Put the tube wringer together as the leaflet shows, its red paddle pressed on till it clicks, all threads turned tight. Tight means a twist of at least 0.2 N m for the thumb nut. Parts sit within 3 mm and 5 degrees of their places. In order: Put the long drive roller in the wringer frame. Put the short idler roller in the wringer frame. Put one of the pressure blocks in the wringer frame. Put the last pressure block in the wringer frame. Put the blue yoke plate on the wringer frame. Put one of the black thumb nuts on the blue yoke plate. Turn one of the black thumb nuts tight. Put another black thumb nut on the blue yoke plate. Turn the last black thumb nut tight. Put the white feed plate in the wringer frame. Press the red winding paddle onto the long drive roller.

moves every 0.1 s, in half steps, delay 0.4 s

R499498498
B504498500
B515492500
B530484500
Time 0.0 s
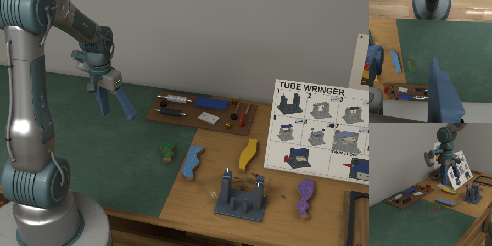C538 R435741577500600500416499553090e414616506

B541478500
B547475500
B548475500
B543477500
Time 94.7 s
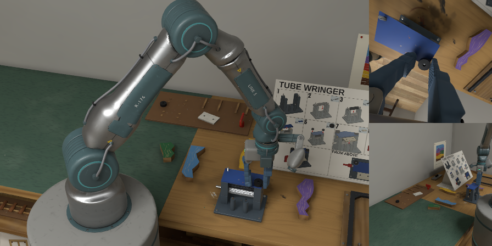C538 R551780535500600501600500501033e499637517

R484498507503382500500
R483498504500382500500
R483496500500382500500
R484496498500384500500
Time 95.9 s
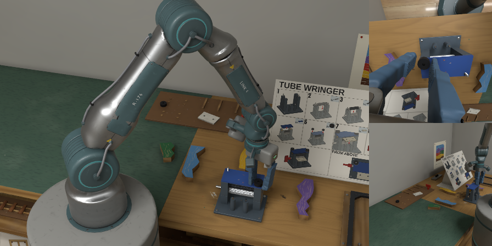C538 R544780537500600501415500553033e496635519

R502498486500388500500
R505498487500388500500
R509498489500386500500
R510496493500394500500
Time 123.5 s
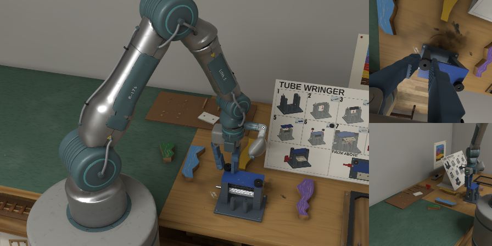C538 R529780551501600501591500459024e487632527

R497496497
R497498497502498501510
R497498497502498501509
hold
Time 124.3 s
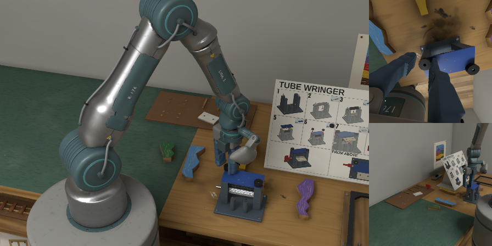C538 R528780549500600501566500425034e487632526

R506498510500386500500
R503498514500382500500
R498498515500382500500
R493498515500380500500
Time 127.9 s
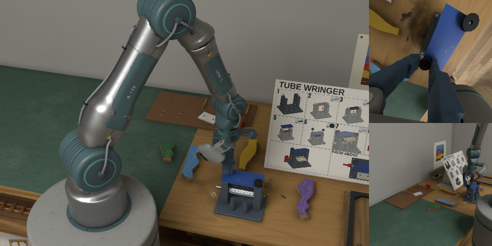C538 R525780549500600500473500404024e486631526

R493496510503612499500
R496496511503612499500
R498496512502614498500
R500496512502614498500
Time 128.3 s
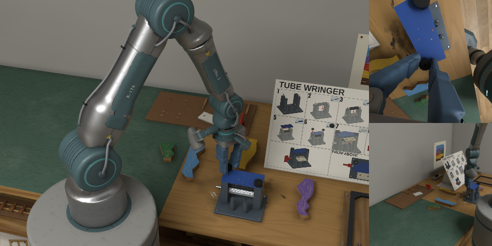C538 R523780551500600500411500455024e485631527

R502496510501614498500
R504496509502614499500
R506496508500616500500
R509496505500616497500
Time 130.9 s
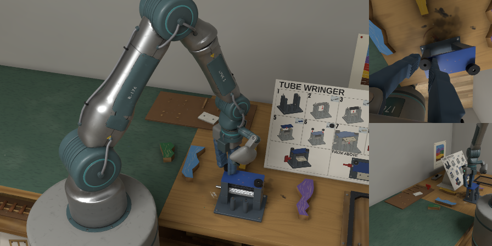C538 R528780550500600500566500425024e487632526

R500498503500454500500
R506498505500410500500
R506498510500386500500
R503498514500382500500
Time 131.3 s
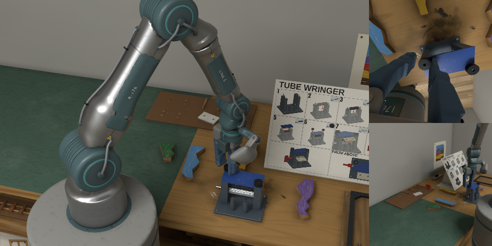C538 R528780550500600500566500425033e487632526

R496498516500382500500
R493496515500380500500
R490496513500380498500
R489498511503380499500
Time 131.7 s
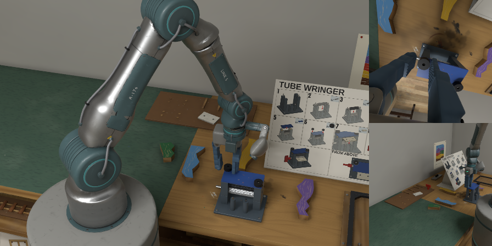C538 R530780551500600500598500480033e488633527

R487498509502380501500
R486498506500380500500
R483498503500382500500
R482498502500382500500
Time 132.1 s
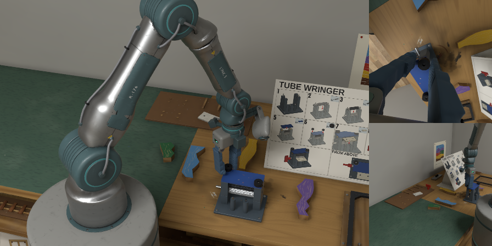C538 R529780554501600500578500562033e487633529

R484496498500382500500
R484496495500384500500
R486498491500386500500
R485498489500386500500
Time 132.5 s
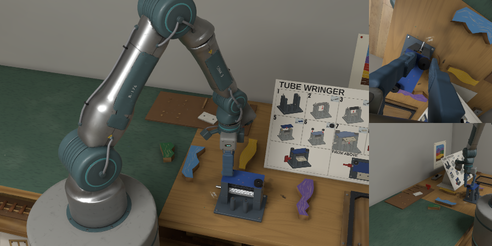C538 R526780556500600500503500600033e486632530

R488498487501386501500
R492498486501386502500
R495498485498386501500
R499498486498388500500
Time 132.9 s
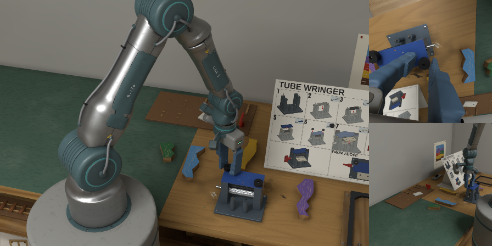C538 R523780554501600500427500568033e485632529

R500498486500388500500
R503498486500388500500
R505496487500388500500
R510496490500388500500
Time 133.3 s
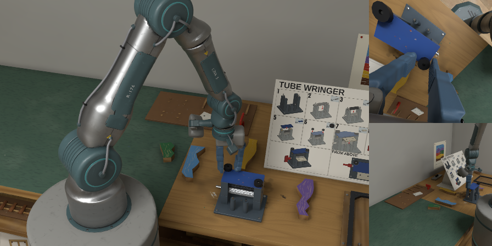C538 R522780552500600500400500492033e485631528

R510498493499388499500
R510498494499394498500
R506498498500432500500
R500498500500474500481
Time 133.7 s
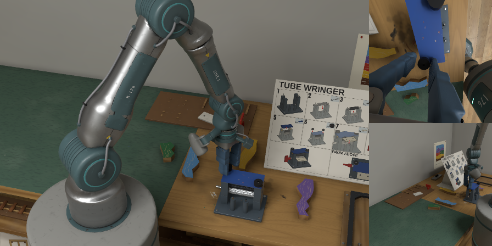C538 R524780549500600501438501422033e485631526

hold
hold
hold
hold
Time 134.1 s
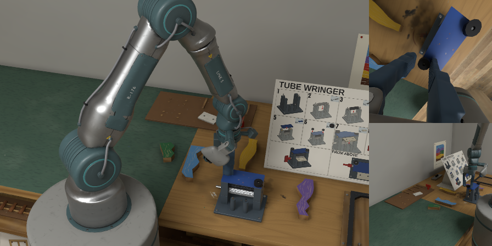C538 R526780548500600501494501400033e486631526

hold
R496496498502508500500
R492496498502546500500
R488496501500588500500
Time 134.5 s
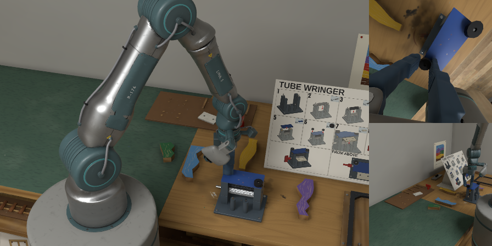C538 R526780549500600500494500400024e486631526

R487496504500610500500
R488496507502614499500
R488496508502614499500
R490496510501612499500
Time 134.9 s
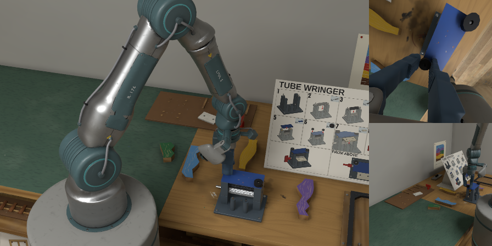C538 R525780549500600500473500404024e486631526

R493496510501612498500
R496496511501612498500
R498496512500614498500
R500496512502614498500
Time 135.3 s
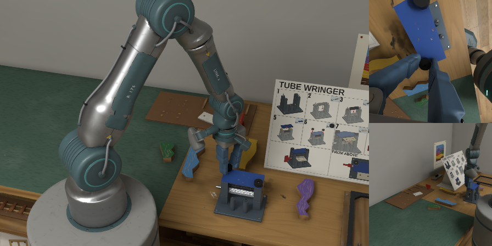C538 R523780551500600500411500455024e485631527

R502496510501614498500
R504496509501614497500
R508496507500616497500
R509496505501616498500
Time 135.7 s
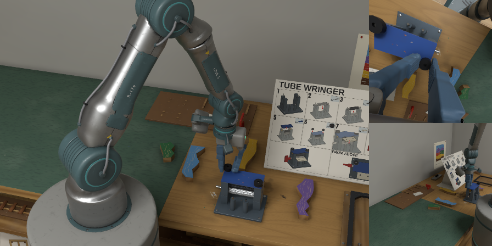C538 R523780553500600500406500535024e485631528

R510496503501618498500
R510496501501618498500
R510496497500618498500
R509496494500618498500
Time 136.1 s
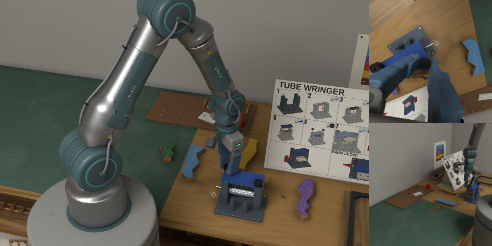C538 R525780555500600500463499593024e486632529

R508496493500618500500
R506496491500618500500
R503496489499620499500
R501496487498620499500
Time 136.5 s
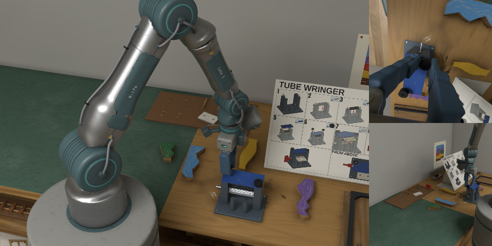C538 R527780555500600501547499588024e487633529

R498496487500620500500
R495496487500618500500
R493496489500618500500
R492496490499610503500
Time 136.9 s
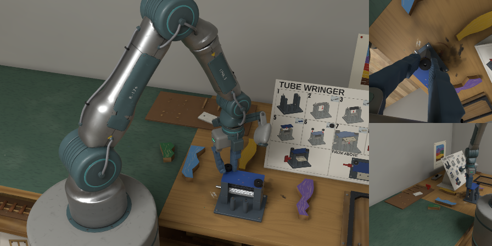C538 R529780553500600501598499521024e488633528

R493496492499570503500
R497496497500526500500
R499496499500504500500
hold
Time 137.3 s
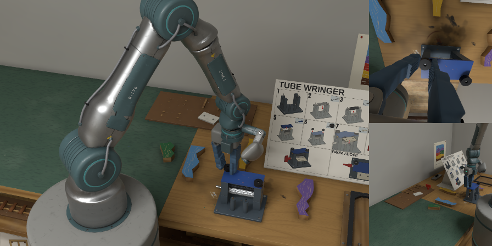C538 R528780550501600501580500440024e488632527

R499496499500500500510
R499496499500500500509
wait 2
R497498500500492500500
R500498503500454500500
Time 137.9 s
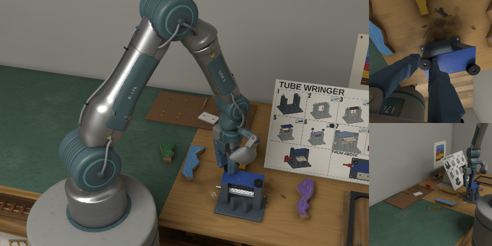C538 R528780550501600500566500425024e487632526

R506498505500410500500
R506498510500386500500
R503498514500382500500
R498498513500380500500
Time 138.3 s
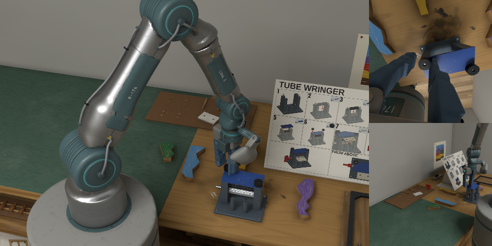C538 R528780550501600501567500426033e487632526

R493496515500380500500
R490496513500380498500
R489498513501380498500
R487498508500380500500
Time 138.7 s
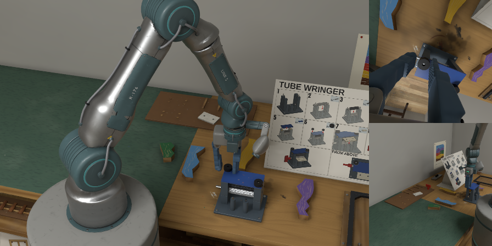C538 R530780552500600500600500491033e488633527

R484498507500382500500
R483498503501382502500
R483498500501382502500
R484498498500382500500
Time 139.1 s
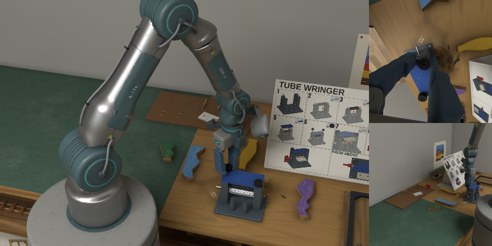C538 R528780555501600500571499571033e487633529

R482496494500384500500
R486496491500384500500
R488498489502386501500
R489498488500386500500
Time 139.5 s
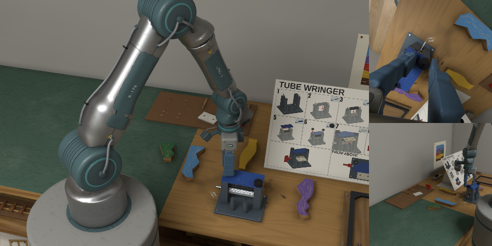C538 R526780555500600500492500600033e486632530

R492498486500386500500
R494498487500386500500
R497498484500388500500
R500498486498388500500
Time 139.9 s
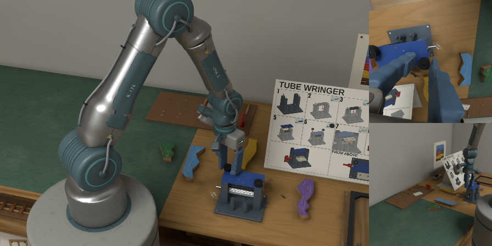C538 R523780554500600500420500560033e485631529

R503498486498388500500
R507498488500388500500
R508496488500390500500
R510496493500388500500
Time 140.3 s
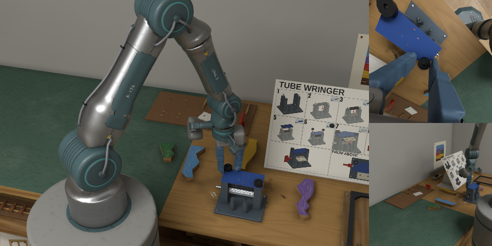C538 R522780552501600501400501492033e485631528

R510498496499394498500
R506498498499432498500
R500498500498474500481
hold
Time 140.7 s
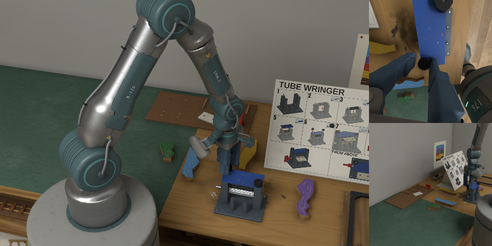C538 R524780549500600501446501416033e486631526

R498498500
hold
hold
hold
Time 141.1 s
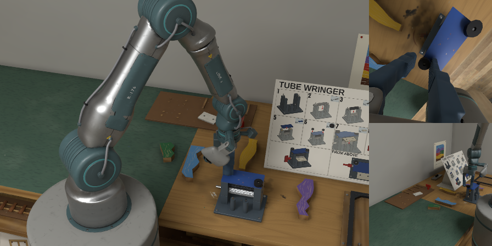C538 R526780549500600501494501400033e487631526

R496496498502508498500
R492496498502546498500
R488498501502588500500
R487498505502610500500
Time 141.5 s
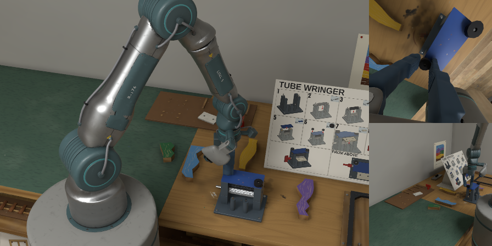C538 R526780549500600500494500400024e487631526

R488498507502614499500
R489498509502614499500
R490498510501612499500
R493498510501612498500
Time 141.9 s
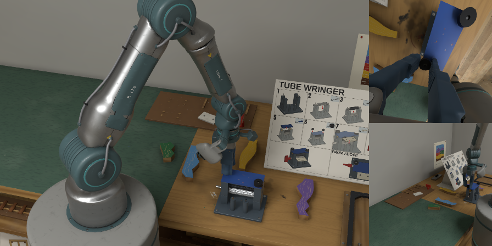C538 R525780549500600500463500407024e486631526

R496496511503612499500
R498496512502612498500
R500496512502614498500
R502496510501614498500
